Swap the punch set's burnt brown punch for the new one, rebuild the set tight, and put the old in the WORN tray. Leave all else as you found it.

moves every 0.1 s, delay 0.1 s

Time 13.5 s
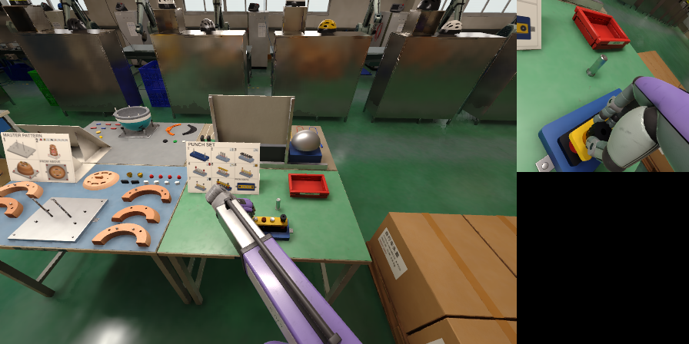C541 R484694396500600500590500544019t517531621i522563623m504566622r488560620l472562607e474640360

hold
hold
R502500498500481500500t497525489
R502500498500461500500
R502499497500446500500
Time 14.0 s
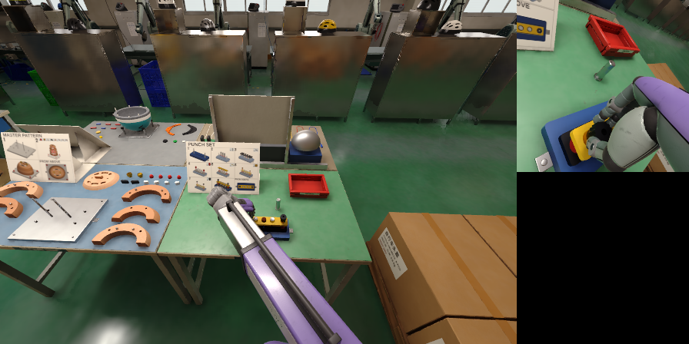C541 R484694396500600500581500559019t516531621i522563623m504566622r488560620l472562607e476640357

R503499497500441500500t498524490i499486496
R503500497500438500500
R503500498501436501500
R503500498501438501500
R504499499501441501500
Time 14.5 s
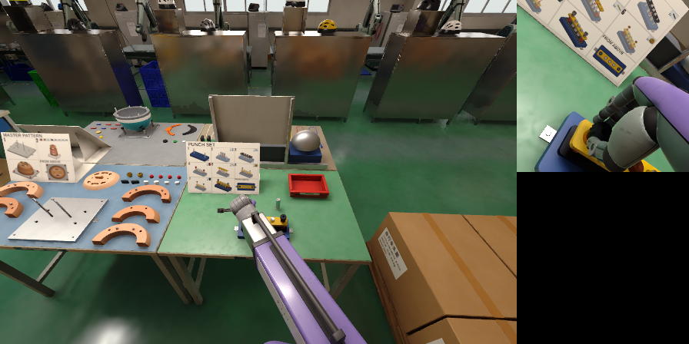C541 R483694395500600499486501599019t516531621i522563623m504567623r488560620l472562607e501640346

R504500500501442501500t498523491
R504500500500440501500
R504500501500440501500
R504500501500438501500
R504500502500437502500
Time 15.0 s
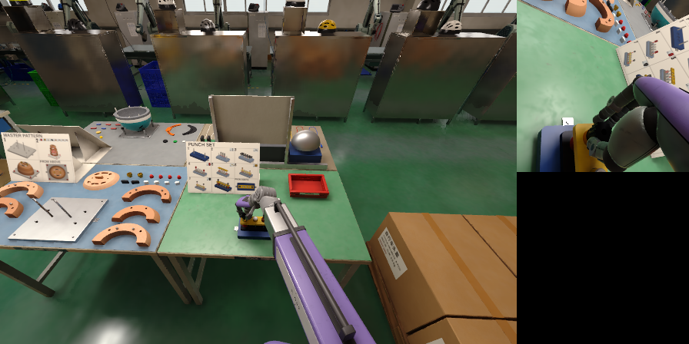C541 R484694395501600500416501554019t516531621i522563623m504567622r488560620l472562607e515640357

R503500502500436501500
R503499502499437501500
R502499503499437500500
R502500503499437500500
R501500503499437500500t499521492i498489497m500491497
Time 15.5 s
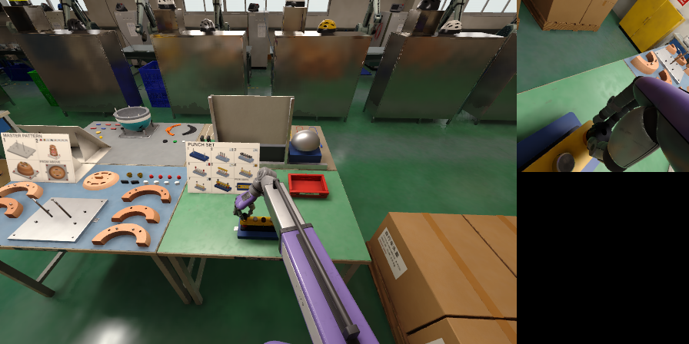C541 R485694395501600501415501447019t515531621i523563623m504567623r488560620l472562607e512641388

R500499502499444500500t499510497i499495499m500496499
R500499502499457500500t500499500i501500500m501500500
R499500501499485500500i501500500m500501500r500501500l500501500
R500500500500516500500t499499500m500501500
R500499499500541500500i499500500m500501500r500502500l500502500
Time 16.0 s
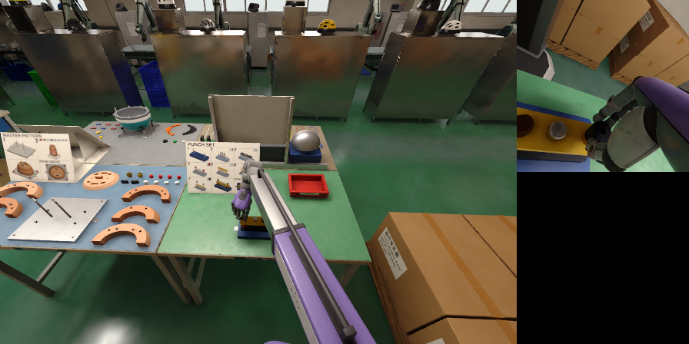C541 R485694395500600500454500411023t516528622i523565623m504568623r488560620l472563607e501641398

R501499498500556500500t499499500i499501500m500502500r500503500l500503500
R500499498500562500500t500494500i499505500m500506500r500507500l500507500
R500499498501563501500t500490500i498509499m500509500r500511500l500509500
R500498499501563501500t500492500i498509499m500506500r500512500l501508500
R500498499501564501500t500496500i499505500m500502500
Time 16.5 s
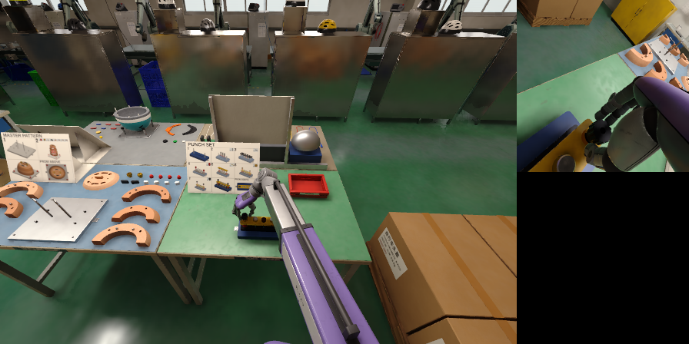C541 R485695395501600499401501483038t515521622i522573623m504576623r488570620l472571607e516641382

R500498499501563500500t499500500i500501500m500499500l500503500
R500499499501563500500t500501500l499503500
R500498499502562500500m500499500
R500498499502559500500l500502500
R499498500502557500500
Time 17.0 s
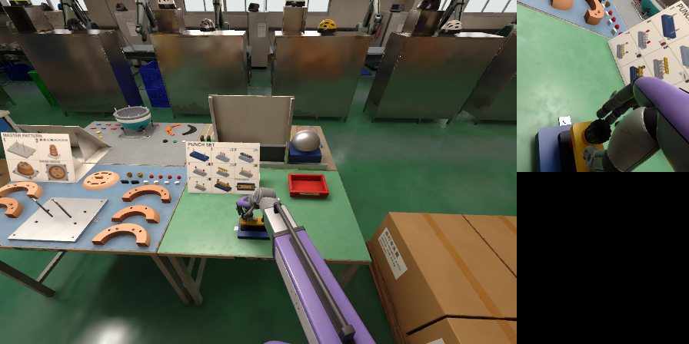C541 R484694395500600498442501582040t515520622i521575623m504575623r488576620l472577607e512640352

R499499500502557499500
R500499501502557499500
R500498501501558499500
R500498501501561499500
R501498501501564498500
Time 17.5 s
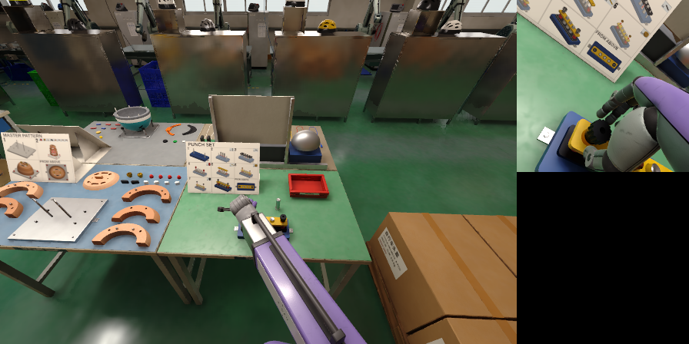C541 R484694396498600499523502597040t515520622i521575623m504575623r488576620l473577607e496640346

R501499501500564498500
R502498501500564498500
R501498501499563498500
R502498500499564498500
R501499500499561499500t500503500i500499500m500497500r500496500l500497500
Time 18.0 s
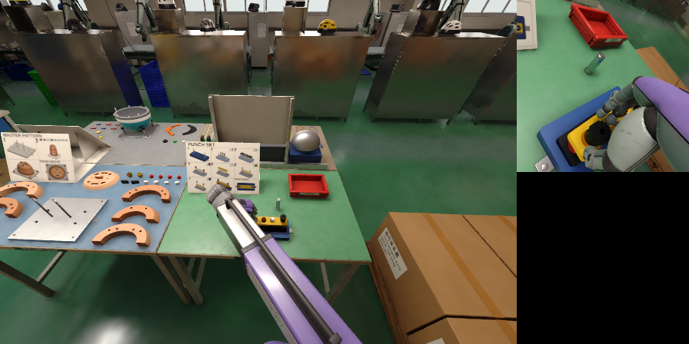C541 R485694396499600501598501519040t515520622i521575623m504575623r488576620l473577607e472640365

R502499500499553499500t500506500i500496500m500494500r500493500l500494501
R501498500499540499500t500509500i500492500m500491500r500490500l500491500
R502498499498523499500t500510500i500490500m500495500r500494500l500493500
R501498499499510500500t500504500i500491500m500495500r500494500
R501499499499502500500t500498500i500497500m500495500l500496500
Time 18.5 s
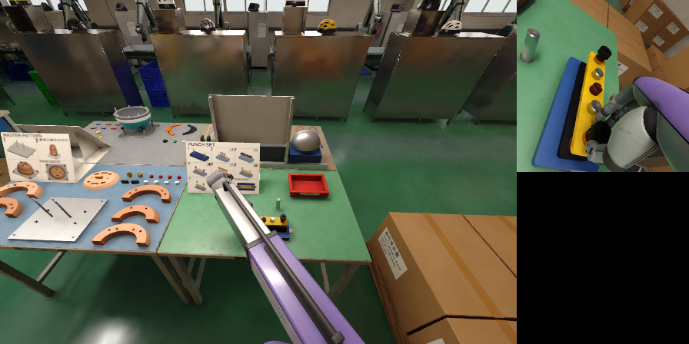C541 R485694396500600500593500463024t515527622i521566623m504567623r488566620l473568608e470641380

Rt500503499m500499500r500496500l500496500
Rt501515496i499495499m500498499l500496500
Rt502523492i499491497m500497498
Rt502520493m500495498
R501499499t502520492i500490497
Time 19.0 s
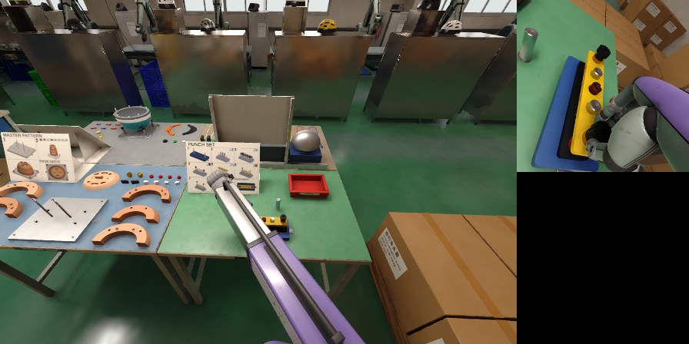C541 R485694396500600500593500462021t516530622i521565623m504566623r488562620l473563608e470641381

Rt502522491i500488497m500493497
Rt502524490i499486497m500492497
Rt502524490
Ri499486496m501492497
hold
R501499498500486500500t501521492i500488497m501493498
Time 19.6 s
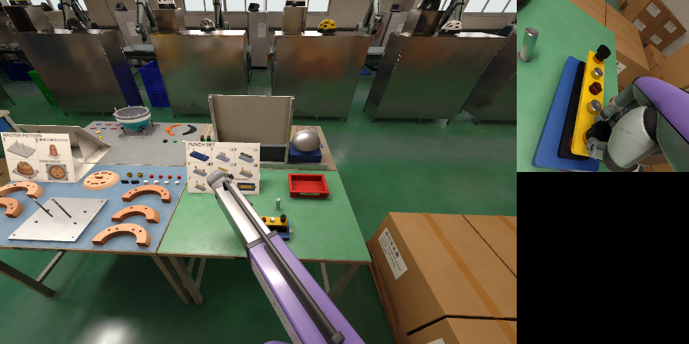C541 R485694396500600500593500462020t516530622i521565623m504566623r488562620l473563608e470641381

R501499499500467500500t501520493i499489498
R500499499500450500500t501518493i499490497m500494498
R500499499500441500500
R501499498501437500500t500517494
R501499498501436500500i500491498
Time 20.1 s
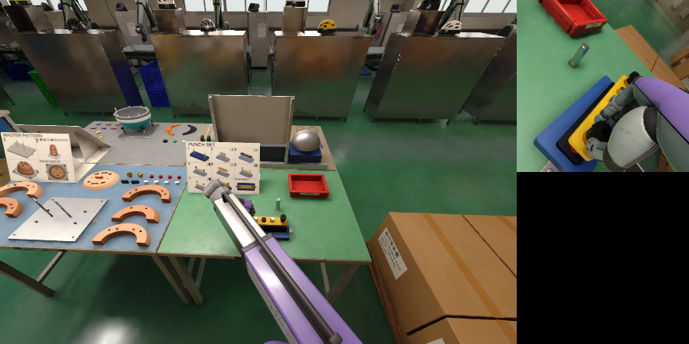C541 R484694396500600499596500526020t516530622i521565623m503566623r488562620l473563608e471641367

R501499498501436501500m501495498
R501499498501436501500
R502499498501436501500
R502499498501436500500
R502499498501438500500
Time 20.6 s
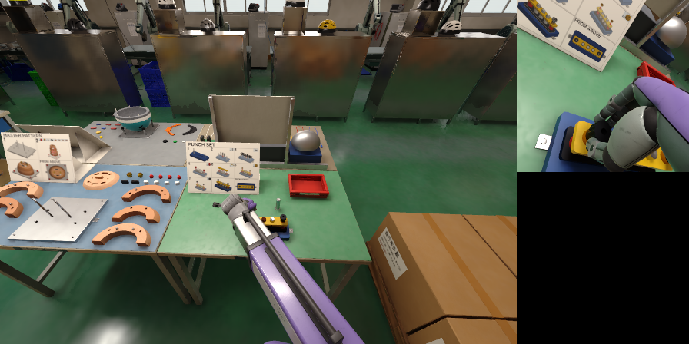C541 R484694396500600499526501597021t516530622i521565623m504566622r488562620l473563608e490640347

R503499499501442501500t499516495
R503499500501443501500
R503499500501443502500
R503499500500442502500
R503499501500440501500
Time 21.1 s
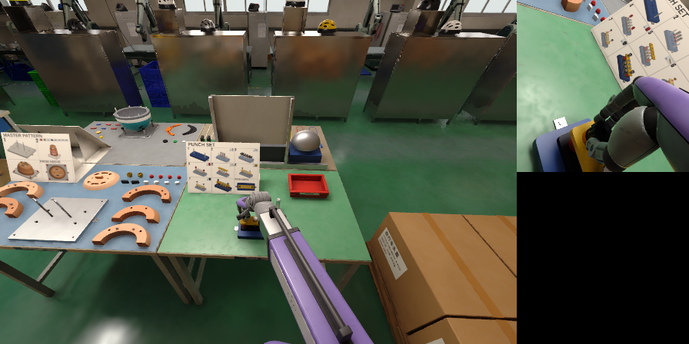C541 R484694395501600500436501577021t516530622i521565623m504566622r488562620l473563608e510640351

R503499501500437501500
R503499501500436501500
R502499501499436501500
R502499502499436501500
R502499502499436501500
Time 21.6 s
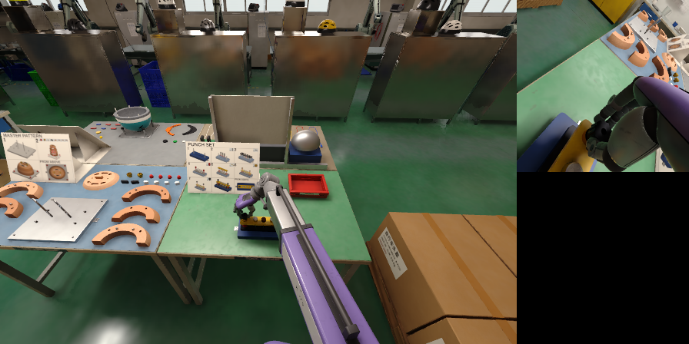C541 R484694395501600501401501485021t516530622i521565623m504566622r488562620l473563608e517640375

R502499502499436500500
R501499502499440500500t498510497i499494499m500496499
R500499502499451500500t500502500i500499500m500499500
R500499501499470500500t500499500i500500499m500501500
R500499500499500500500i500500499r500501500l500501500
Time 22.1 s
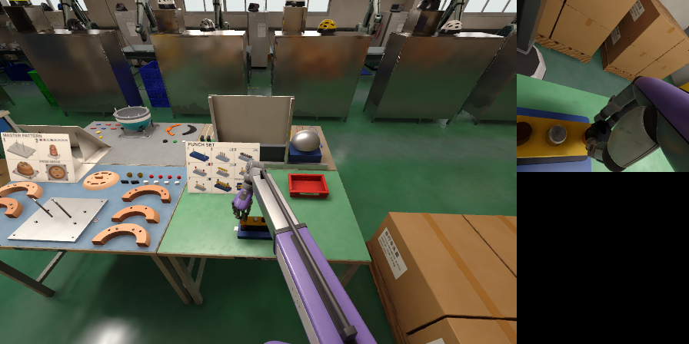C541 R485694395500600501452500412022t517529622i521566623m504567623r488562620l473563608e504641396

R501499499499529499500t499499500i500500499m500501500r500502500l500502500
R501499498500549500500i500501500m500501500
R500499498500559500500t499496500i500503501m500504500r500504500l500504500
R500499498501563500500t499492500i500508501m500508500r500509500l501508500
R500498499500564501500i499508500r500512500l501508500
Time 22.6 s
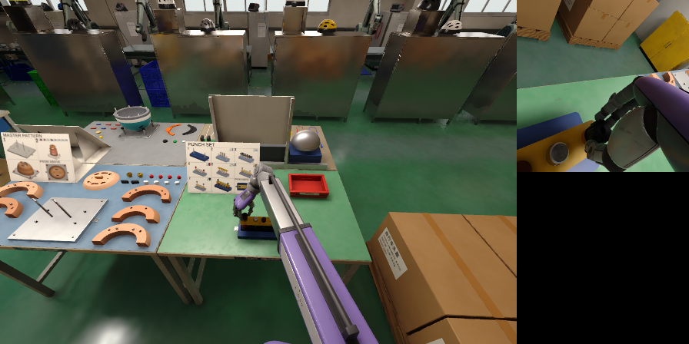C541 R485694395501600499411501454029t516526622i522570623m504570623r488565620l473566608e512641389

R500498499501563501500i499504500m500503500l500507500
R500498499501563501500l499506500
R500498499501563500500
R500498499502563500500
R500498499502561500500
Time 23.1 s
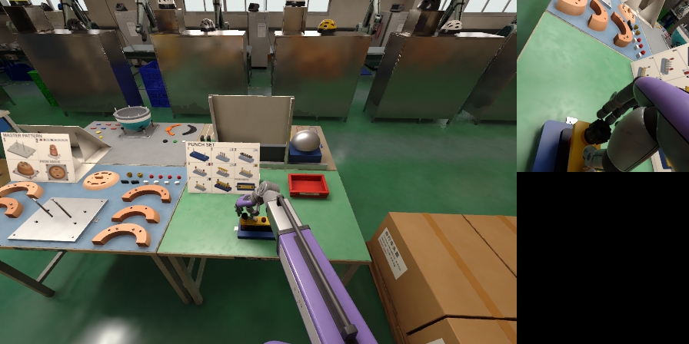C541 R484694395500600498415501553040t515520622i521575623m504575623r488576620l472577607e517640363

R499498499502559500500
R499498500502557500500
R499499500502556499500
R500499501501558499500
R500499501501561499500
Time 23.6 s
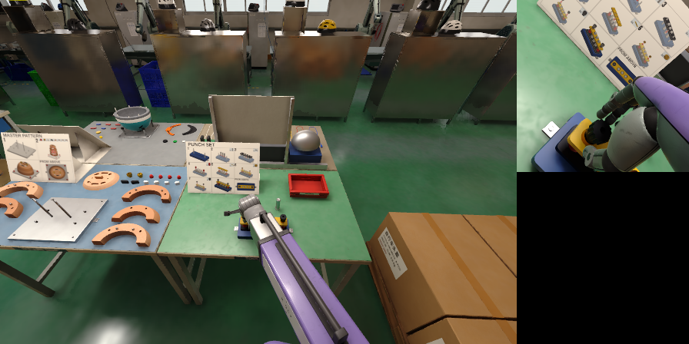C541 R484694395499600499494501600040t515520622i521575623m504575623r488576620l472577607e503640346

R501498502501563499500
R501498501501564498500
R501498501500563498500
R501498501500564498500
R501498501499563499500
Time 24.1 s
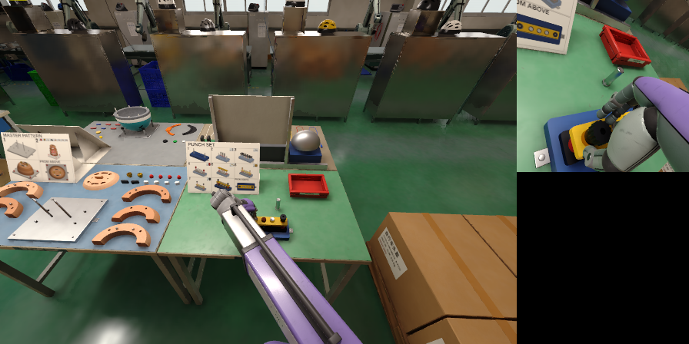C541 R484694396499600500582501557040t515520622i521575623m504575623r488576620l472577607e480640354

R502498500499563499500t500502500i500496500m500499500r500498499l500499500
R502498500499557499500t500506500i500493500m500496500r500494499l500495500
R502499500499548499500t500509500i500492500m500493500r500491500l500492500
R501499499499532499500t499511500i500492500m500490500r500490500l500492500
Rt499505500i500494500m500495500r500496500l500493500
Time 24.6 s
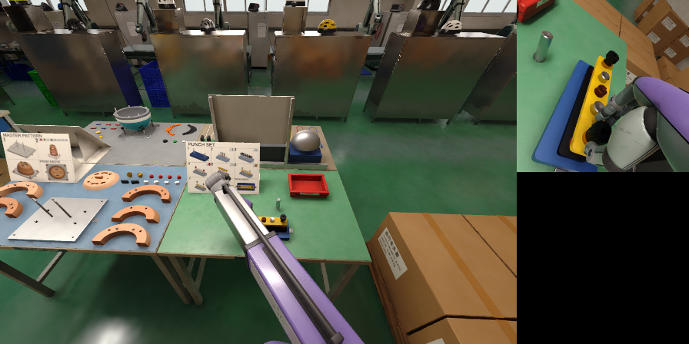C541 R485694396500600501595501469027t515526622i521568623m504570623r488569619l472571607e470641377

R501498499499504500500t500499500m500495500r500496500
Rt501506498i500494499m500499499r500495500l500494500
Rt501515495i500492498m500497498r500494500
R500499499500494500500t502522492i500489497m500496498
R500499499500477500500t501517494i500491498m500497499
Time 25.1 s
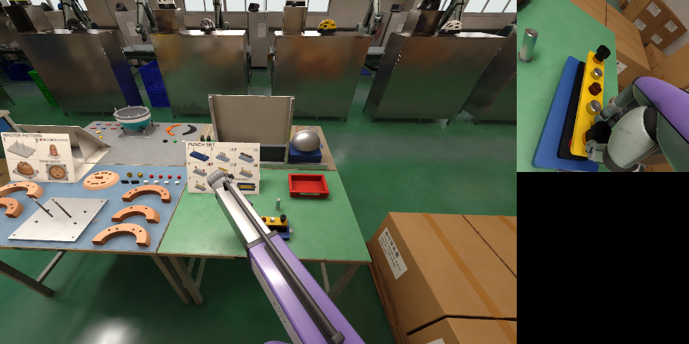C541 R485694396500600500593500463023t515528622i521565623m504566623r488561619l472562607e470641381

R500498499500458500500t501513496
R500498498500445500500t500513496i499490498m501496499
R500498498500439500500t500515495i499489498m501495498
R500499498501436500500t501517494
R501499498501436500500t501518494
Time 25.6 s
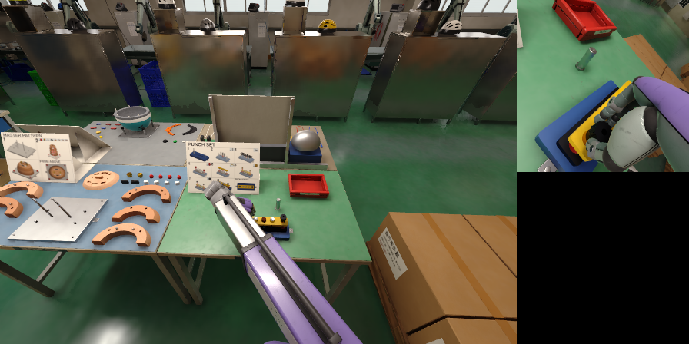C541 R484694396500600499589501545021t516529622i521564623m504566622r488560619l472562607e475640360

R501498497501436500500
R501498497501435500500t500518494
R502499497501436501500
R502499498501437501500
R503499498501440501500
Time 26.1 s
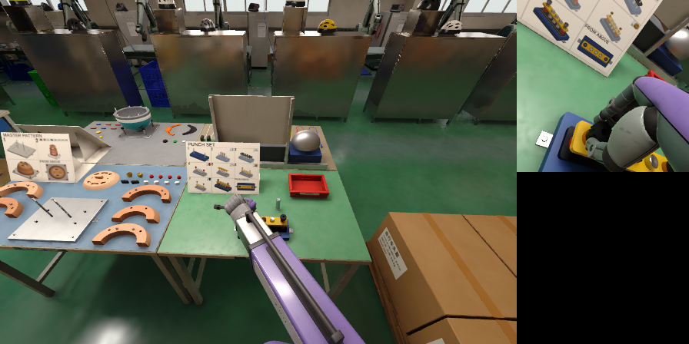C541 R484694396500600499516501599021t517529622i521564623m504566622r488560619l472562607e492640347

R503499499501442501500
R504499499501443501500
R504499500500443501500
R504499500500441501500
R503499500500438501500
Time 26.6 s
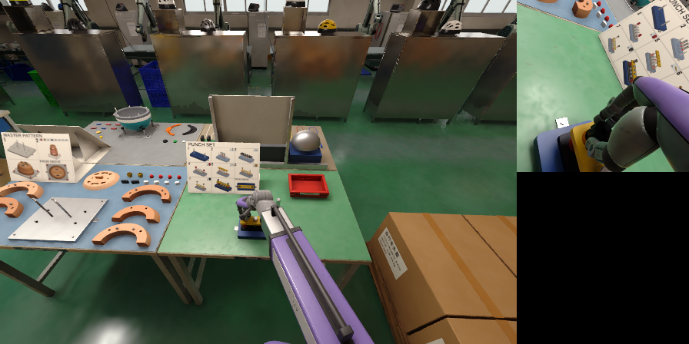C541 R484694395501600499423501564020t517530622i521564623m504566622r488560619l472562607e515640357

R503499501500436502500
R503499502499436501500t498517494i499489498m500495499
R503499502499436501500
R503499502499436501500
R502499502499436501500
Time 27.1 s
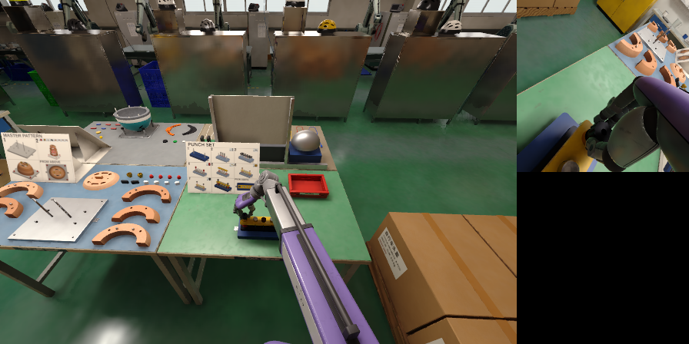C541 R485694395501600501403501475020t517530622i521564623m504566623r488560619l472562607e517640378

R502499503499436500500t498515495i499490498
R501499503499445500500t499507498i500496499m500498499
R500499502499458500500t501500500i500501500m500500499
R500499501500485500500t500499500m500501500r500501500l500501500
R500499500500515499500t499499500
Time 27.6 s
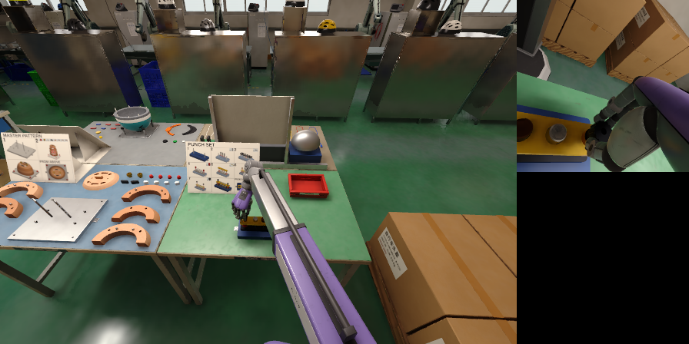C541 R485694395500600500456500410023t518529622i522566623m504567622r488560619l472562607e502641397

R501499499500541499500t499499500i499500500m500501500r500502500l500502500
R500499499500555500500t499498500i500501500m500502500r500503500l500503500
R500498499500562501500t499495500i500506500m500506500r500507500l500507500
R500498499500564501500t499492500i500510499m500509500r500512500l500512500
R500499498501564501500t499494500i499508499m500506500r500512500
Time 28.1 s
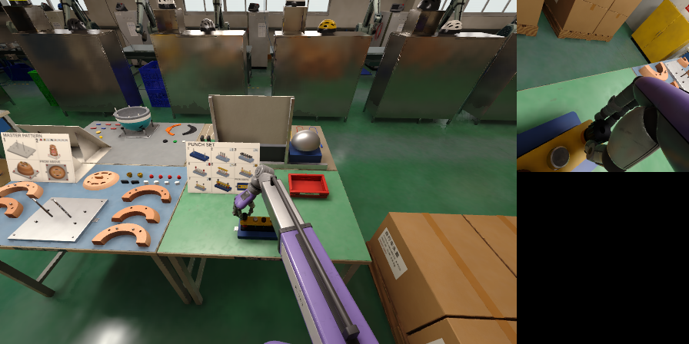C541 R485694395501600499407501463031t516525622i521570624m504572623r488565619l472567608e513640387

R500499498501564501500i500503499m500502500
R500498499501564500500m500499500l500503500
R500498499501564500500i500499500
R500498499502562500500
R500498499502560500500
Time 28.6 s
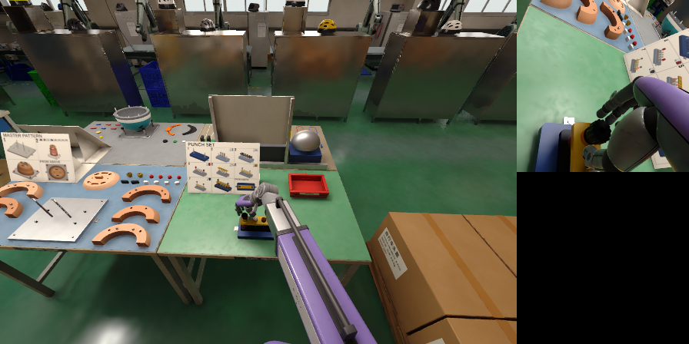C541 R484694395500600498421502562040t515520622i521575623m504575623r488576619l472577607e516640361

R499498500502558500500
R499499500502556499500
R500499501502556499500
R500499501501558499500
R500498501501561499500
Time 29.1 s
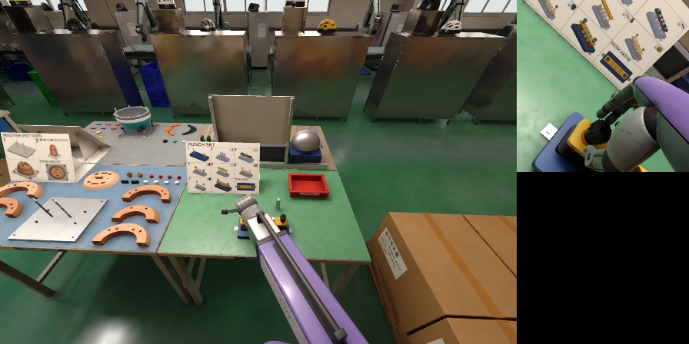C541 R484694396499600499514501599040t515520622i521575623m504575623r488576619l472577607e496640346

R501498501501563498500
R502498501500564498500
R501498501500564498500
R501498501500563499500
R501499500499563499500
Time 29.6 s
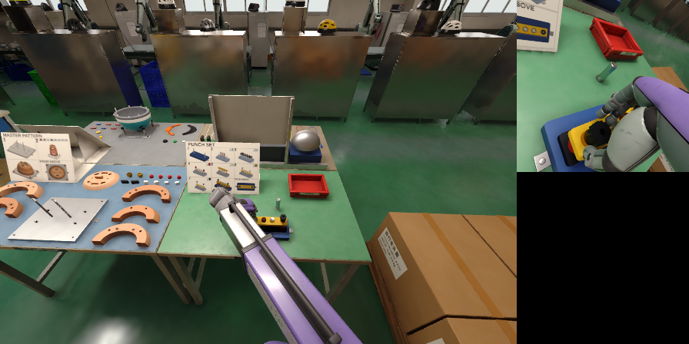C541 R484694396499600501588501547040t515520622i521575623m504575623r488576619l472577607e478640356

R502499500499561499500t500503500i500496500m500498500r500498500l501497500
R502499500498553499500t500506500i500492500m500494500r500494500l501493500
R502498499498540499500t499509500m500491500r500491500l500493500
R502498499498523499500t499510500i500493500m500490500r500490500l500493500
R501498499499509499500t500504500i500494500m500495500r500495500l500494500
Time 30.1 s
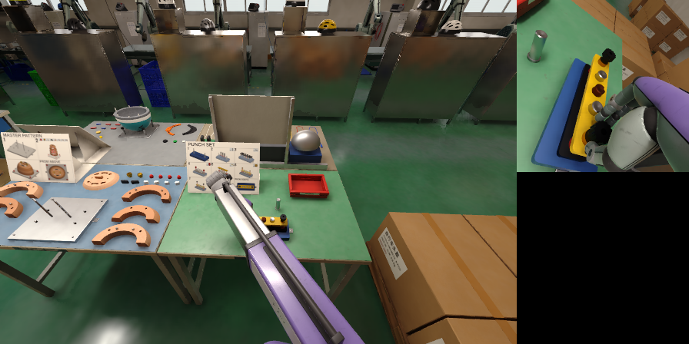C541 R485694396500600501594500466027t515526622i521568623m504568623r488568619l472570607e470640379

Rt500502499i500497500m500500499r500495500l500495500
Rt501509497i500495499m500498499r500496500l500495500
Rt502516494i500492498m500496498
R500499499500486500500t502514495i500493498
R500499499500467501500i499492498m500496499r500498500
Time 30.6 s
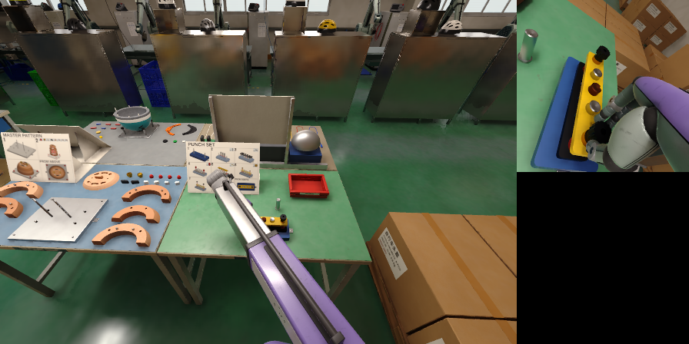C541 R485694396501600500593500463023t515528622i521565623m504566623r488561619l472563608e470641381

R500499499500450501500t501513496r500499500
R501498499500442500500t501514496i499490498
R500498499501438500500t501516495m501495499
R500499499501436500500t501518494i500489498
R501499498501436500500
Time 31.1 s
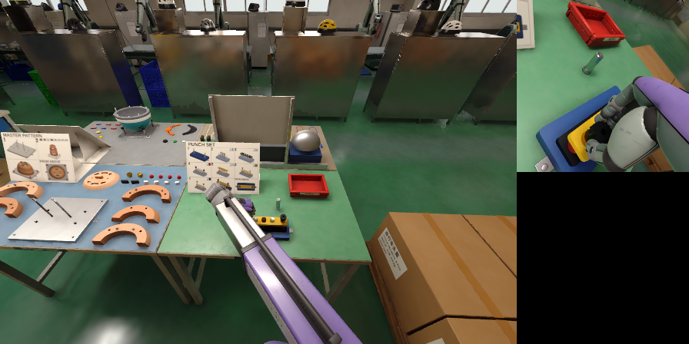C541 R484694396500600499589500546023t516528622i521565623m504566623r488560619l473562608e474640362

R501499498501437500500m500495498
R501499498501437501500t500519494
R501499498500436501500
R502499498501438501500
R502499499501440502500
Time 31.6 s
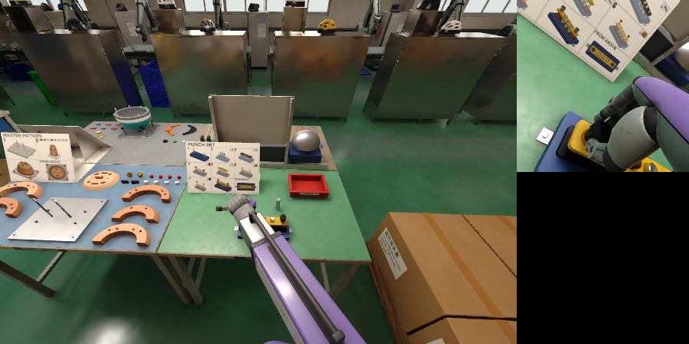C541 R484694396501600499505501600022t516529622i521566623m504566623r488560619l473562608e495639346

R503499499500442502500
R503499500500442501500
R503499500500442501500
R502499500500440502500
R502499500499437502500
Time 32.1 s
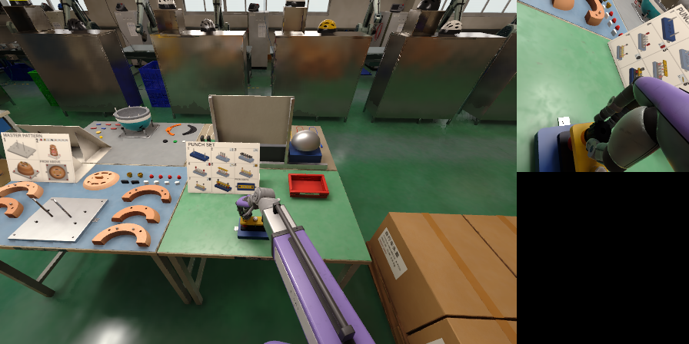C541 R484694395502600500415501553022t516529622i521566623m504566623r488560619l473562608e516639359

R502499501499436501500t499517494i499487497
R502499501499435501500
R502499501499436501500
R502499501499436501500
R502499501499436500500
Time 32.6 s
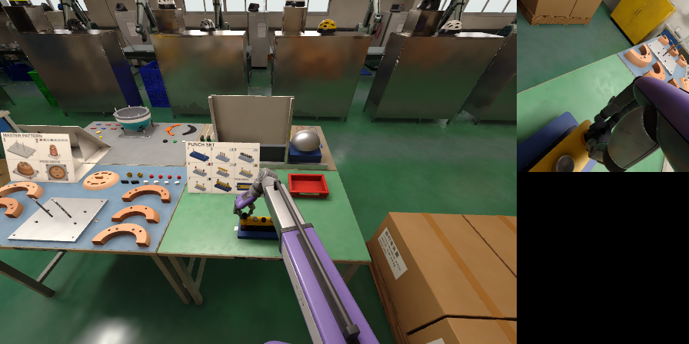C541 R485694395500600501412501453022t515529622i521566623m504566622r488560619l473562608e513640386

R502499501499441500500t500510497i500493499m501497499
R501499501498452499500t500502500i500499500m500499500
R501499501498473499500t500499500i499500500m500501500l500501500
R501499500499504499500i500501500r500501500
R501499499500531500500t500499500m500501500r500502500l500502500
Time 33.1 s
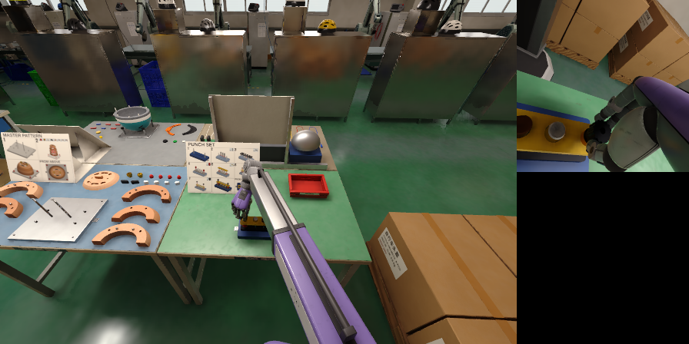C541 R485694395500600500453500412025t515528622i521568623m504567623r488560619l472563608e502640398

R501499498500551500500t500499500i500501500m500501500r500502500l500502500
R500498498500560500500t500496500i500504500m500504500r500505500l500504500
R500498498500564500500t500493500i500508499m500508500r500511500l501508500
R500498499501565501500r500512500l500511500
R500499499501565501500i500504500m500504500r500509500l500509500
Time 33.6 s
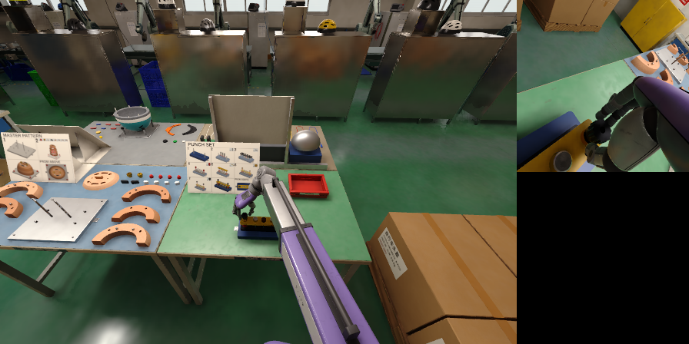C541 R485694395501600499403501474036t515522622i521573623m504573623r488569620l473569608e515640384

R500499499501565501500i500501500
R499498499501563501500i500499500r500502500l500502500
R499498499502562501500
R500498499502561500500
R500498499502560500500
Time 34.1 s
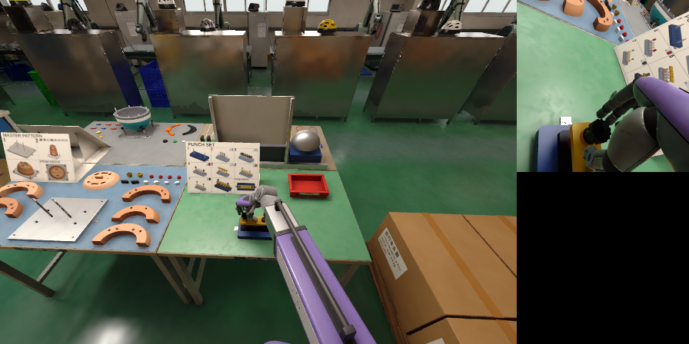C541 R484694395500600499429501570040t515520622i521575623m504575623r488576620l473577607e515640358

R499498500501558500500
R499498500501558500500
R499498501501560499500
R500498501502563499500
R501498502502563499500
